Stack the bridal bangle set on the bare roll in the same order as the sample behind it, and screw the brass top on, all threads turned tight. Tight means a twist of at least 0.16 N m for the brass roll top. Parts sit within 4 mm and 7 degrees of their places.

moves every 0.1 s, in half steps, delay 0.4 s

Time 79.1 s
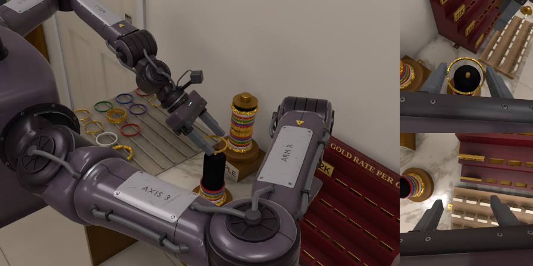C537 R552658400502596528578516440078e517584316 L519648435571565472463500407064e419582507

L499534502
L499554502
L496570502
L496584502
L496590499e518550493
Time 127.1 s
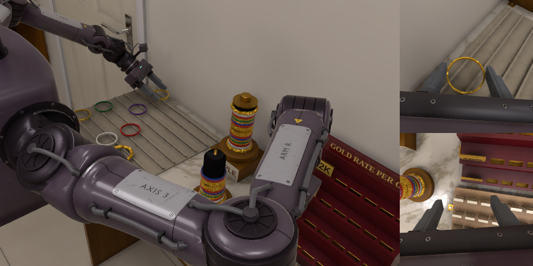C537 R551658401502596527578515440078e517585315 L477679544574564479473500404064e369594517

L534456407
L533460404500504500500
L535462403500504500500e528484504
L533464404500504500500e535482504
L535466403500506500500e542484505
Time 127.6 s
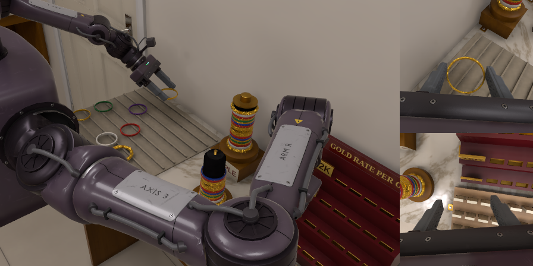C537 R551658401502596527578515440078e517585315 L487665520573564478471500404064e367590516

L535470403e550486504
L535472403498504499500e550488504
L533472402500504497500e558486500
L533474402500504500500
L533476402500504500500
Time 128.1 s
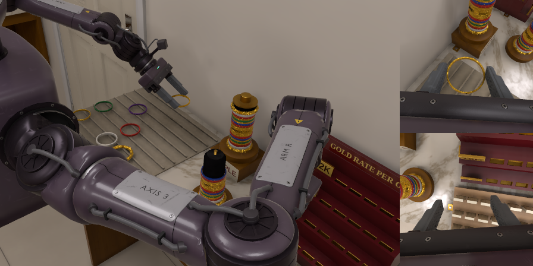C537 R552658401502596527578515440078e517585315 L497655494572565475467500405064e376586517

L535478403
L533482402500502500500
L534486400e586484478
L534490400498502499500e589488470
L532494406e585492465
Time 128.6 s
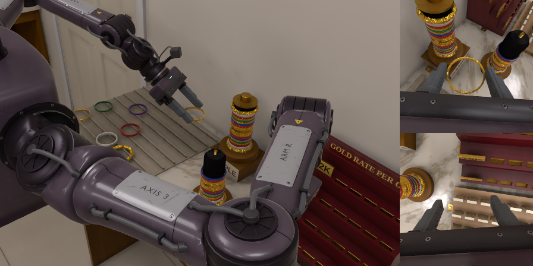C537 R552658401502596527578515440078e517585315 L507649466571564473464500407064e394582516

L525502428
L515508451
L506506476
L499500494501500498500
hold
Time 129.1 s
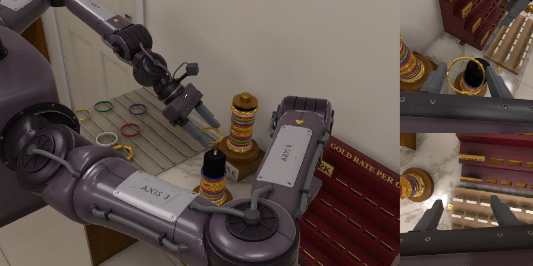C537 R552658400502596528578516440078e517585315 L517646440571564471463500407064e416579508

hold
L496516499
L496534499
L496552502
L496564502
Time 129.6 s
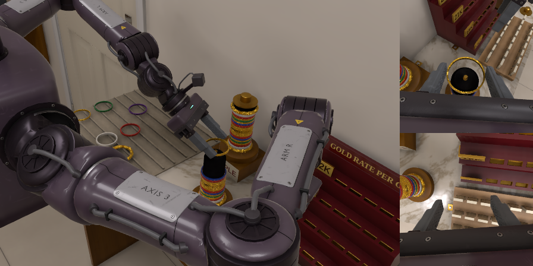C537 R552658401502596527578515440078e517585316 L519647435571564472463500407064e419580507

L496558502
L497544500500500500520
L496524499
L497508500
L497500500
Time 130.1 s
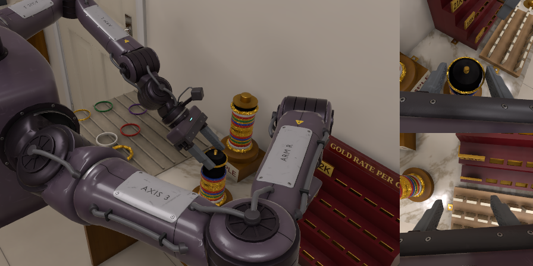C537 R552658401502596528578516440078e517585316 L519660435571564472463500407064e421588507

hold
hold
hold
hold
L477498507
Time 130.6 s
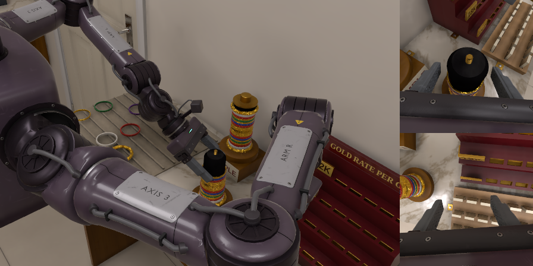C537 R552658400502596528578516440078e517585315 L519665435571564472463500407084e422590507

L453500519e464494520
L431502540e438488531
L419506559500500500497
L419510572
L424512578
L429514582
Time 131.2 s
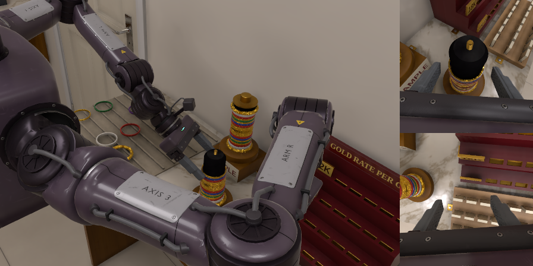C537 R552658400502596528578516440078e517584316 L510665440571564472463500407084e414589511

L431514583500498500500
L431516583e382520502
L431516583500498500500e385532492
L430516585500496500500e388526482
L431516586500496500500
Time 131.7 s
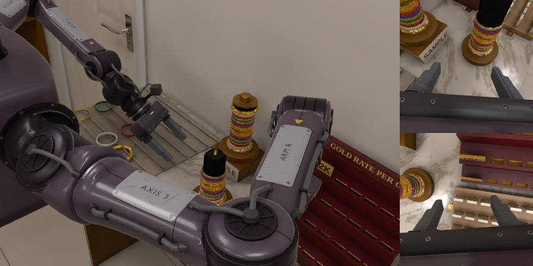C537 R552658401502596528578516440078e517585315 L490669461571564473464500407084e383590518

L431516586500496500500
L432514584500496500500
L432516584500496500500
L434516585500496500500
L433514587500496500500
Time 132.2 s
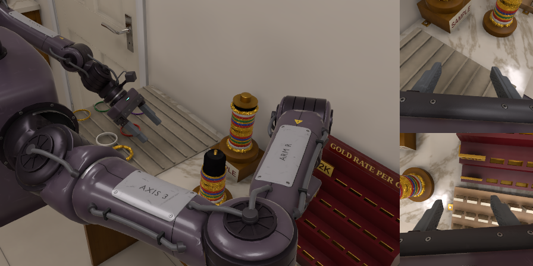C537 R551658401502596528578516440078e517585316 L471673485572564475467500406081e353596512

L431514586500496500500
L431516583500496500500
L432516581500496500500
L434516583
L432516584500498503500
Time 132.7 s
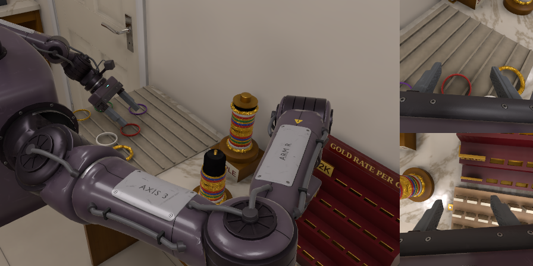C537 R551658401502596527578515440078e517585316 L452678509574564477470500405081e336598502

L432514581
L436512577500498500500
L446512560
L463508542
L481502521
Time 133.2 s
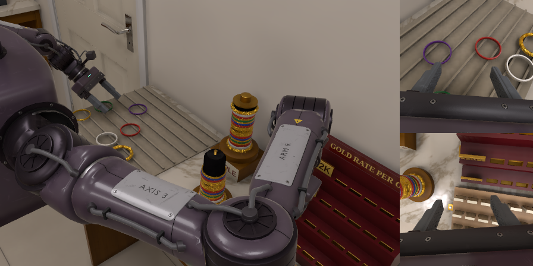C537 R551658401502596527578515440078e517585316 L433682532574564479472500404081e333598500

L494498505
hold
hold
hold
hold
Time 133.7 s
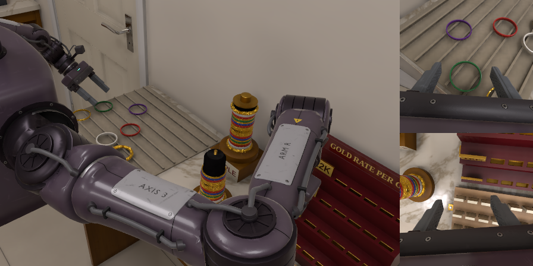C537 R551658401502596527578515440078e517585316 L425684542574564479473500404081e334598501

L500500497
L501500496
L501498496
hold
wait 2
L505516496
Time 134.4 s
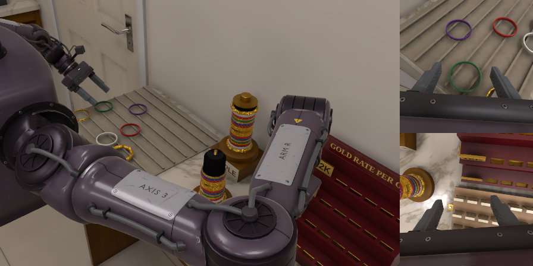C537 R551658401502596527578515440078e517585316 L425684542574564479473500404081e334598501

L511534496
L511538496
L505534496500500500482
L501520496
L497508498
hold
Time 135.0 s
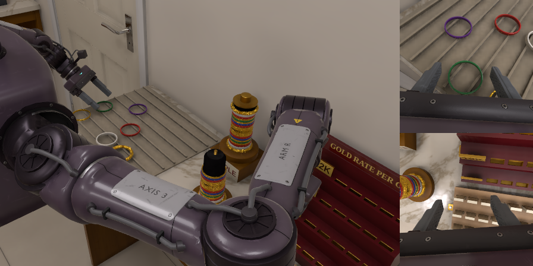C537 R551658401502596527578515440078e517585316 L427690542574564479473500404081e338598503

hold
L501498498
hold
hold
hold
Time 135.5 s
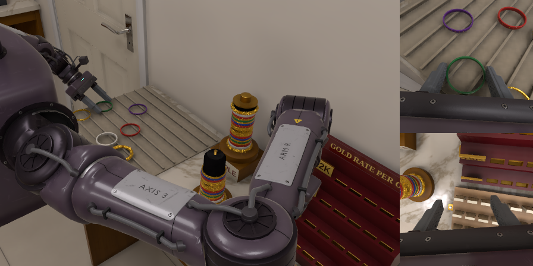C537 R551658401502596527578515440078e517585316 L427693541574564479473500404064e339599504

L505480494
L518460486
L537446468
L554438450
L563440438
L564446433
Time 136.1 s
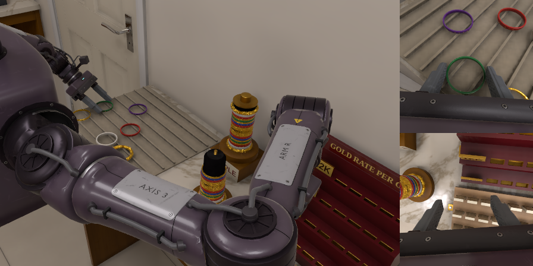C537 R551658401502596527578515440078e517585316 L428691541574564479473500404064e337598503

L567450430500502500500
L567454430
L566458427500504500500
L566458425
L566460425501502498500
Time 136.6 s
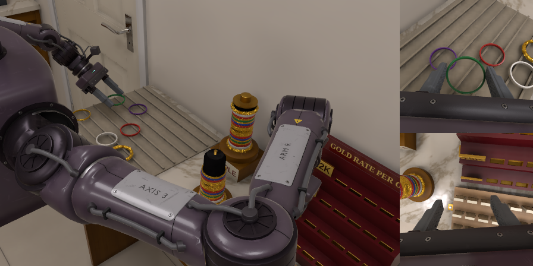C537 R551658401502596527578515440078e517585316 L444676526574564479473500404064e335597501

L564462423500504497500
Re502500504 L564464423498504499500e551490532
L566466425500504500500
L566466425
L564468420500504500500
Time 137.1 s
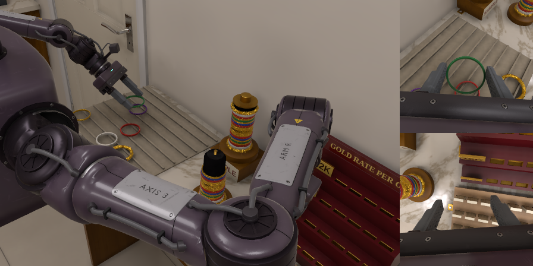C537 R551658401502596527578515440078e517585316 L463664506573564477470500405064e342597506

L564468420
L564470420500504500500e589484526
L564472420e595482521
L564474420501502498500e601484513
L564476418500504497500e606484504
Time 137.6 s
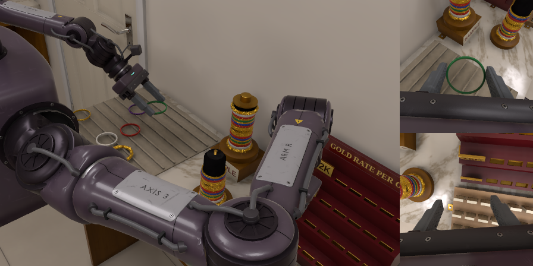C537 R552658401502596527578515440078e517585316 L482656485572564475467500406064e361594515

Re502494507 L562478416
L559482417500502500500
L559484417500502500500
L556490414
L552494416
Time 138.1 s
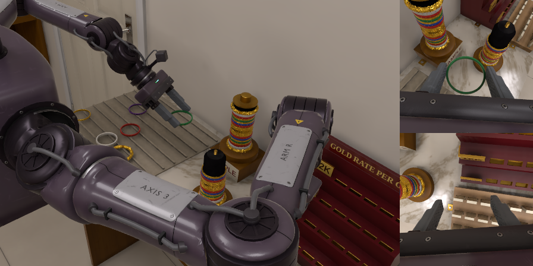C537 R552658401502596527578515440078e517585316 L500649463572564472464500407064e389589518

L539502434
L524506453
L507502478
hold
L496498502
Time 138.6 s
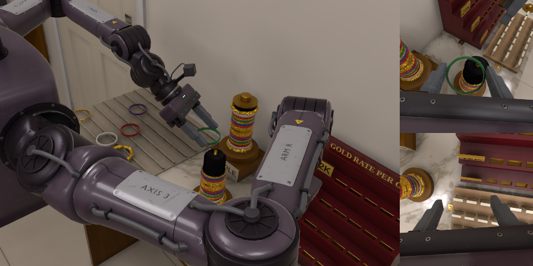C537 R552658400502596528578516440078e517584315 L517646439571564472463500407064e415588510

hold
L498502499
L497516500
L496532502
L496548502
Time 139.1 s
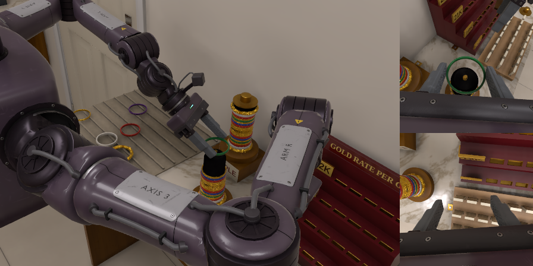C537 R551658401502596527578515440078e517584316 L519647435571564472463500407064e418588509

L496558502
L496554499e508522496
L497540500500500500520e507518498
L497520500e504512498
L497508498
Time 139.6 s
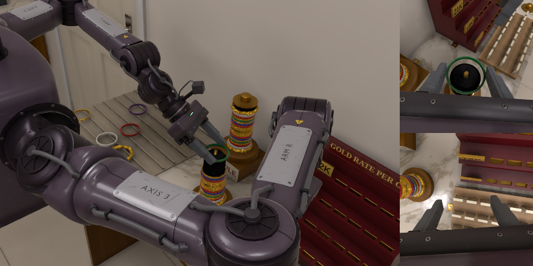C537 R552658400502596528578516440078e517584316 L519656435571564472463500407064e419594509

hold
hold
hold
hold
hold
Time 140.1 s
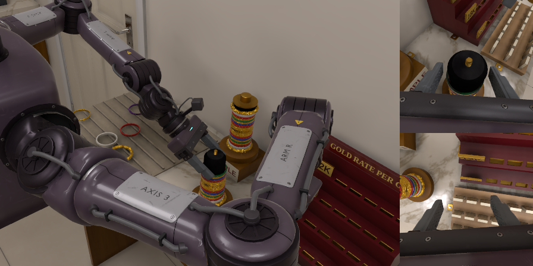C537 R552658400502596528578516440078e517585315 L519664435571564472463500407084e420597508

hold
L496498502
L495498504
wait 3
L475498509
L451498518500500500496
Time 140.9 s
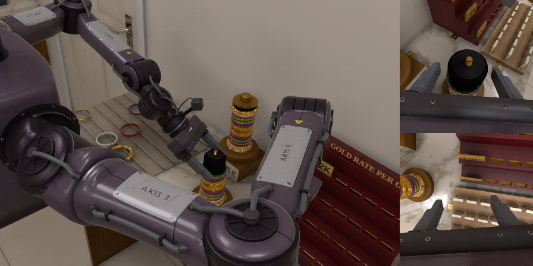C537 R552658401502596528578516440078e517585316 L519664435571564472463500407084e419597508

L428502538
L416506554
L411510563
L412514568e386498523
L415516571500500500500e382496515
L418516570500498500500e381500504
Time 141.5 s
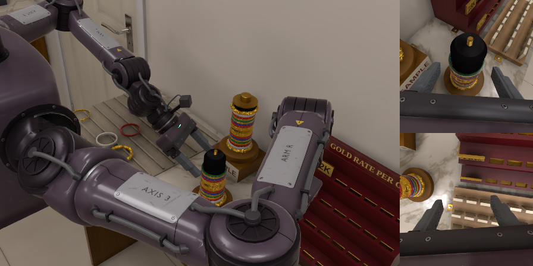C537 R552658400502596528578516440078e517585315 L508664441571564472463500407080e404597515

L418516570e381502491
L418516573500496500500
L417516575
L418518573500496500500
L418518573500496500500
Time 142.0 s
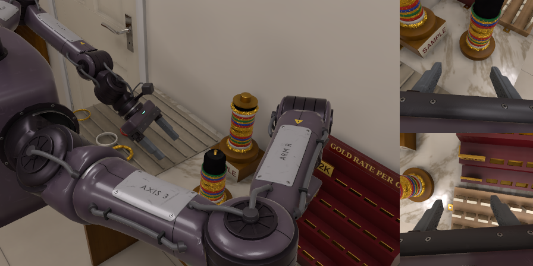C537 R552658401502596528578516440078e517584315 L484669460571564472464500407080e371597517

L418516573500496500500
L418516573500496500500
L418516573500496500500
L418518573500496500500e445504447
L419518572500496500500e454506452
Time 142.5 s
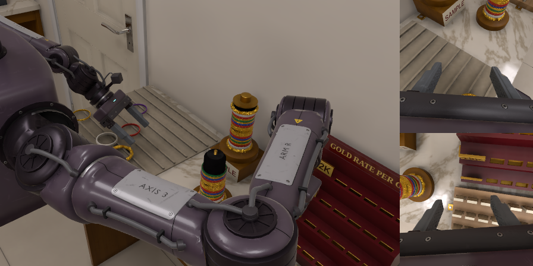C537 R551658401502596528578516440078e517584316 L461673481573564475467500406080e340598505

L421516573502496501500e465504463
L418516573e475498470
L417516572499498502500e483496477
L419516572500496500500e487498485
L419516572500498500500e494500495
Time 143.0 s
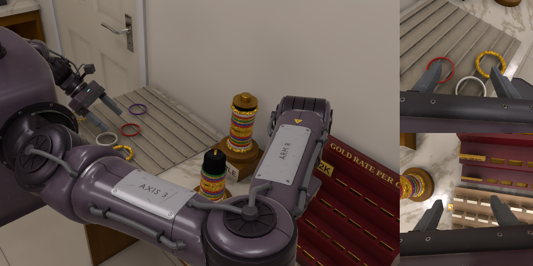C537 R551658401502596528578515440078e517584316 L439678501574564478471500404080e324598490

L421516566
L437512552
L456508537
L478502518
hold
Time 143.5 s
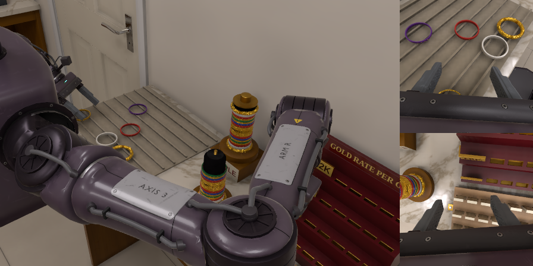C537 R551658401502596527578515440078e517584316 L416682522574564479473500404080e320597486

hold
hold
hold
L500500497
L501500496
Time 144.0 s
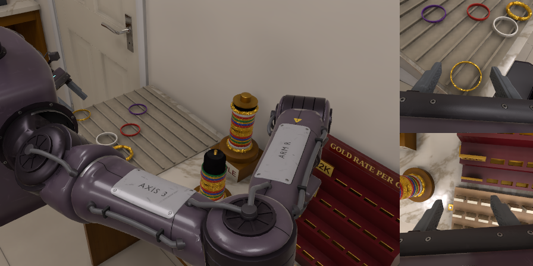C537 R551658401502596527578515440078e517584316 L408684529574564479473500404080e321597487

hold
hold
hold
L505516496
L511534496
L511538496
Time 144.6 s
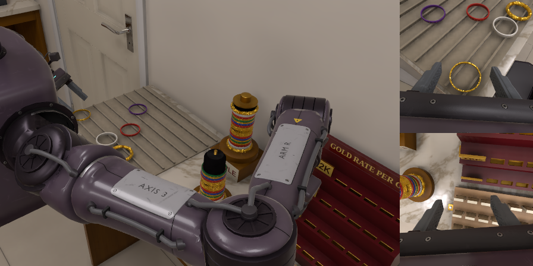C537 R551658401502596527578515440078e517584316 L409684528574564479473500404080e321597487

L505534496500498500481
L500522497
hold
hold
L501498498
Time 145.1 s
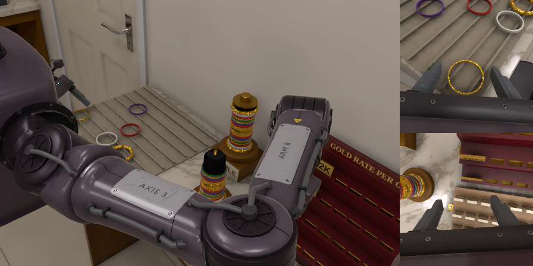C537 R551658401502596527578515440078e517584316 L411692528574564479473500404080e324597491

hold
hold
hold
L498498499500500500496
hold
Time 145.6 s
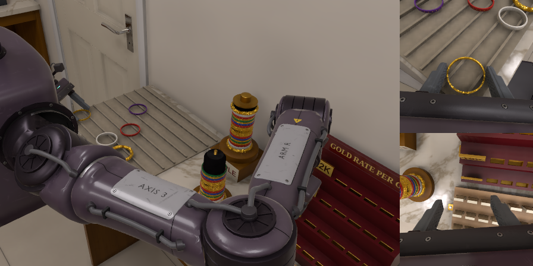C537 R551658401502596527578515440078e517584316 L411693527574564479473500404064e325597491

hold
L504480498
L512458497
L527436488
L543420480
L559420470
L566430460500502500500
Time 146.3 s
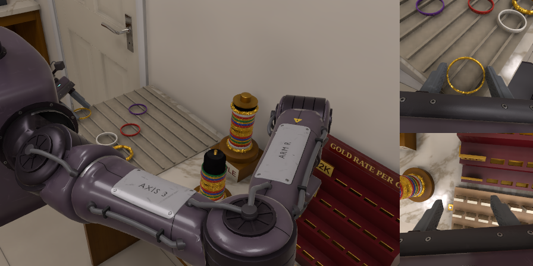C537 R551658401502596527578515440078e517584316 L412689528574564479473500404064e324597490

L571440454e504512505
L575446449500502500500
L576450445501502498500
L575456442
L578462441500504500500
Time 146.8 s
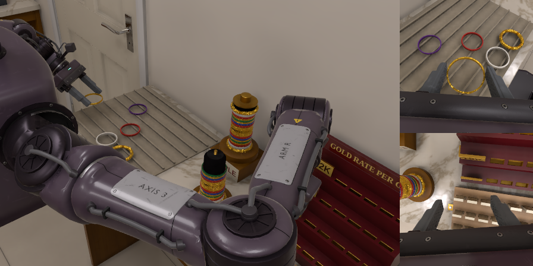C537 R551658401502596527578515440078e517584316 L428670519573565479473500404064e322597487

L579464440
L578466439500504497500
L578468439
L577472436500502500500
L577474433500504500500
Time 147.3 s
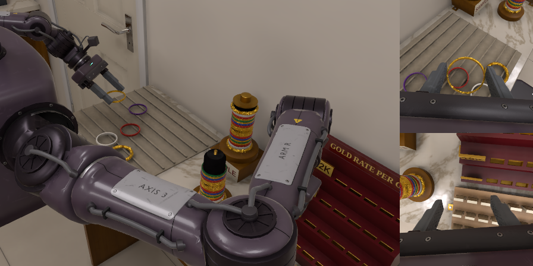C537 R551658401502596527578515440078e517584316 L450658504573565477470500404064e329597496

L577476433e584486552
L576478435500502500500e594482545
L574480433500504500500e603482539
L575482432e606484533
L574482431501502498500e610484524
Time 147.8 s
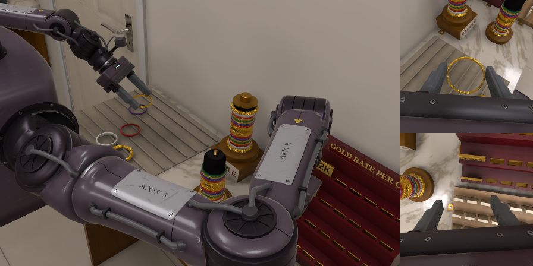C537 R552658401502596527578515440078e517584316 L472651486572564475467500405064e347595510

L574484431501502498500e612486516
L573488428e614488507
L572490427500502500500e614488497
L569492424500504500500
L566496422
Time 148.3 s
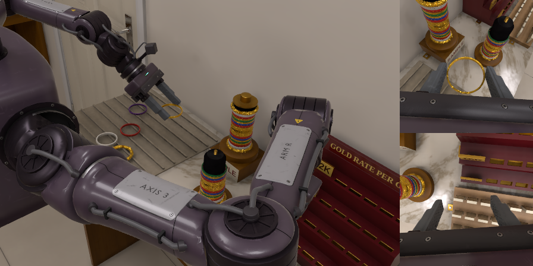C537 R552658401502596527578515440078e517584316 L494646467572564473465500406064e377590518

L560500420
L551504421
L533508434500500497500
L514508453
L501506476
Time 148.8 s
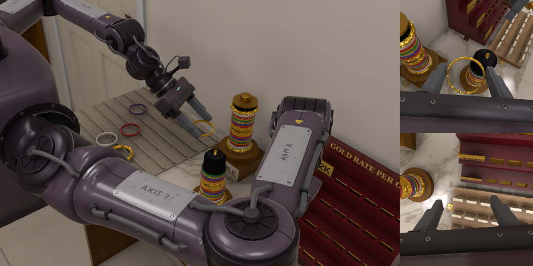C537 R552658400502596527578515440078e517584315 L514645446571565472463500407064e407588513

hold
hold
hold
hold
hold
